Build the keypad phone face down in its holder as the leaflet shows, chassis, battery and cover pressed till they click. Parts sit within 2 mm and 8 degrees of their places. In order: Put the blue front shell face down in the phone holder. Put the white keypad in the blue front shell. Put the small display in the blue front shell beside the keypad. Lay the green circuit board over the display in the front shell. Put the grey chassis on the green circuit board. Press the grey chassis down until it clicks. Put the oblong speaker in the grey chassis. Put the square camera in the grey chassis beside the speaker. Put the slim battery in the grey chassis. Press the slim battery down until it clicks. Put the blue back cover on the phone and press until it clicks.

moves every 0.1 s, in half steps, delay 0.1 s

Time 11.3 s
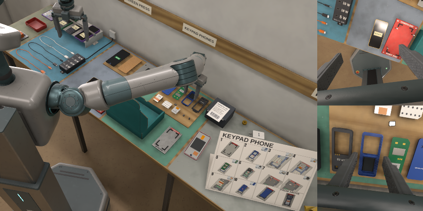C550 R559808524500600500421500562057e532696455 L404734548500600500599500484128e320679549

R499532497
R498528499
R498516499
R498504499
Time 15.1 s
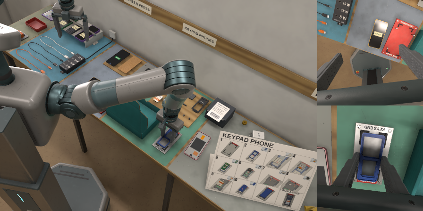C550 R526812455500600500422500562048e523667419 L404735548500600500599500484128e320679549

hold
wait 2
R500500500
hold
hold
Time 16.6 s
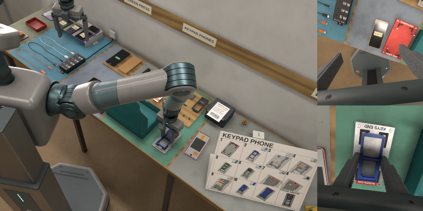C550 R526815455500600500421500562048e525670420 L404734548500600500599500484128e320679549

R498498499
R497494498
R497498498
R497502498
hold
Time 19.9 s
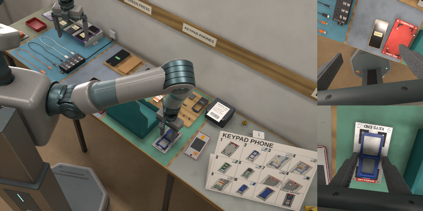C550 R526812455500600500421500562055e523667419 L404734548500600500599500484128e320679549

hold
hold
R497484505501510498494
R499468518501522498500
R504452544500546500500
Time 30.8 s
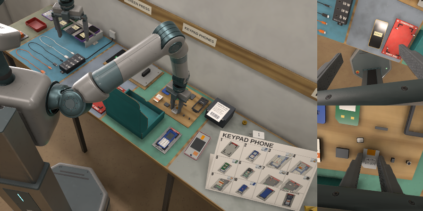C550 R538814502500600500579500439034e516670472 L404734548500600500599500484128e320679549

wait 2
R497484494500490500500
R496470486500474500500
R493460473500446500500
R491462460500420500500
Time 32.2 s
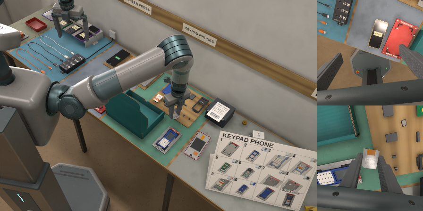C550 R535805486500600500585500552034e521664446 L404734548500600500599500484128e320679549

R490498457500412500500
R489500459500414500500
R489500459498412499500e507512456
R487502458498412499500e505510459
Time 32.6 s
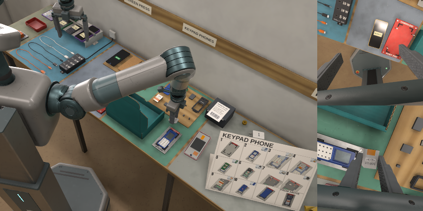C550 R534805479500600501546499589034e523665434 L404734548500600500599500484128e320679549

R489502459498414499500e505510464
R489502459500416500500e505510464
R491504460500418500500
R491506460500420500500
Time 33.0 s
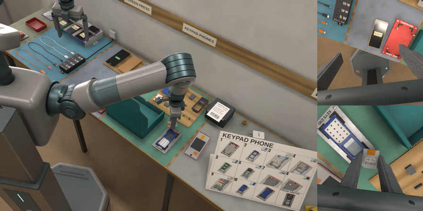C550 R532806471500600500490500599034e523666427 L404734548500600500599500484128e320679549

R490510462498420499500
R490512462498422499500
R491516464498426499500
R491518467500432500500
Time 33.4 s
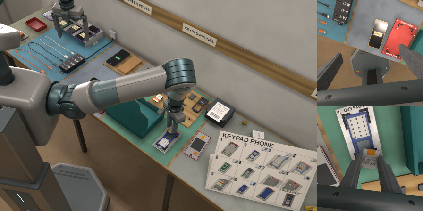C550 R531808465500600500445500583034e524667422 L404734548500600500599500484128e320679549

R494522474500446500500
R495522481500462500500
R497516489
R496508495
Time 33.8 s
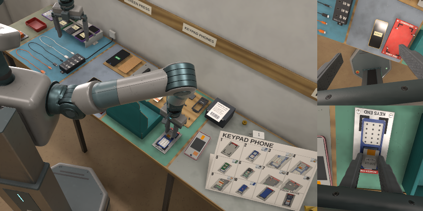C550 R530812461500600500422500563034e525670420 L404734548500600500599500484128e320679549

hold
R497498498500500500500
hold
hold
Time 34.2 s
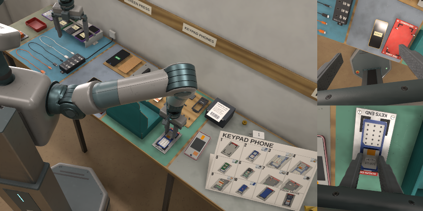C550 R530813461500600500421500561034e525671420 L404734548500600500599500484128e320679549

hold
R498500499
R498502499
R497504498
R497504498
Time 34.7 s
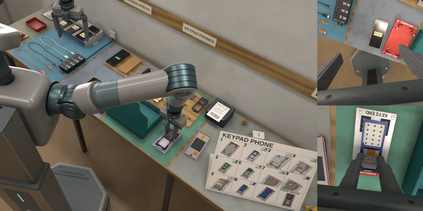C550 R530814461500600500421500561034e525671420 L404734548500600500599500484128e320679549

hold
hold
hold
R498498499500498500507
hold
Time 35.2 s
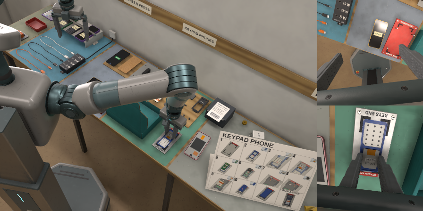C550 R530814460500600500421500562034e526672420 L404734548500600500599500484128e320679549

hold
hold
R498496499
R498484499
R499474497
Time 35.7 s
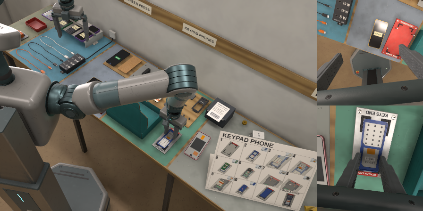C550 R530814461500600500421500561041e526672420 L404734548500600500599500484128e320679549

R498476496
hold
hold
hold
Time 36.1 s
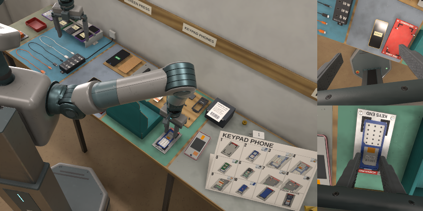C550 R530811460500600500421500561041e524669419 L404734548500600500599500484128e320679549

hold
hold
R499486509501500498512
R503476523
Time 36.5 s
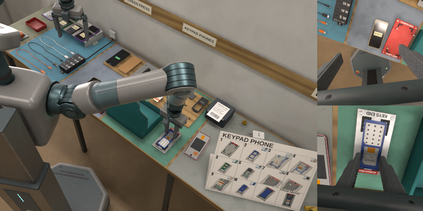C550 R530811460500600500421500561041e524669419 L404734548500600500599501484128e320679549

R511468553
R519466578e509518517
R524468602e518534524
R524472614e525546533
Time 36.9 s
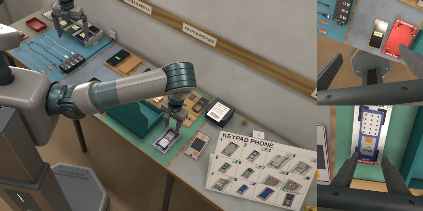C550 R532807468500600500421500561053e524669420 L404734548500600500599500484128e320679549

R523478620e531560539
R523484620e532570544
R523490620e532576549
R522494617e529576558
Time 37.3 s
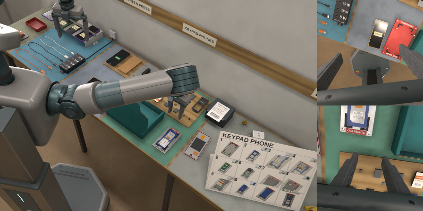C550 R536803488500600500421500561053e529677426 L404734548500600500599501484128e320679549

R520498609e524572562
R518502601e515558569
R518504596e501528591
R521506603e488506616
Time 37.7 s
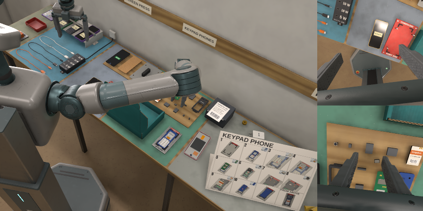C550 R539803506500600499421500561053e533689437 L404734548499600500599501484128e320679549

R520510609503500499500
R519514606
R516518592
R513516565
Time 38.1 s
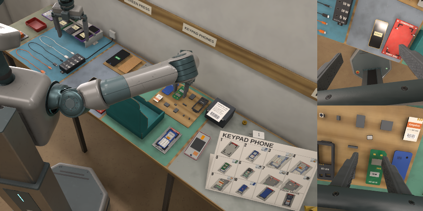C550 R544805526500600499421500561053e530690456 L404734548500600500599500484128e320679549

R506514538
R502508517
hold
hold
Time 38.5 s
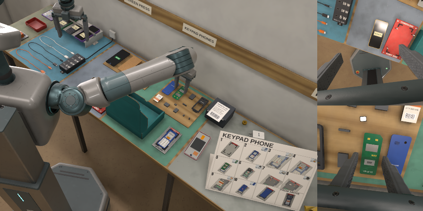C550 R545808535500600500421500561053e528693466 L404734548500600500599501484128e320679549

hold
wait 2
R498496496
R500494496
hold
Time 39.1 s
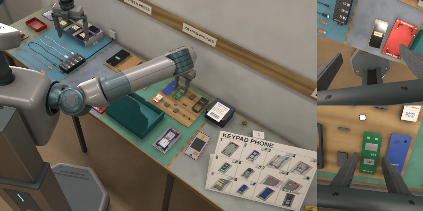C550 R545808535500600500421500561053e528693466 L404734548500600500599500484128e320679549

hold
hold
R497512498
R495526497
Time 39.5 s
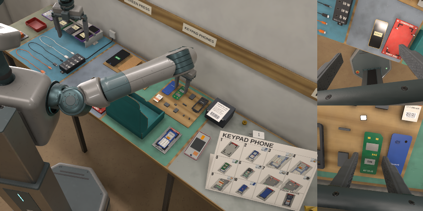C550 R546808535500600500421500561053e528693466 L404734548500600500599500484128e320679549

R495534497
R497532498
hold
R497508498
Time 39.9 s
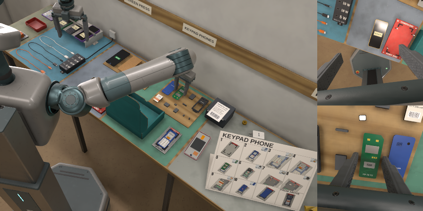C550 R545813535500600500421500561053e528695468 L404734548500600500599500484128e320679549

hold
hold
hold
R499496497500500500489
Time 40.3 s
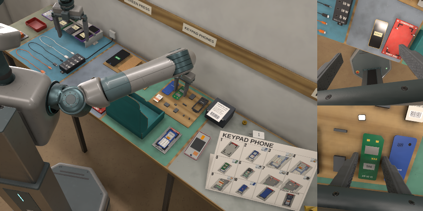C550 R545815535500600500421500561053e528696468 L404734548500600500599500484128e320679549

hold
hold
hold
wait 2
R496488491500512500500
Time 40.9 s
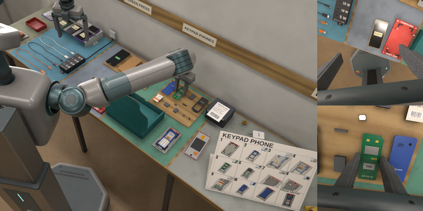C550 R545815535500600500421500561044e528696468 L404734548500600500599500484128e320679549

R495482481500528500500
R496482456500558500500
R496488435500580500500
R495494444500566500500
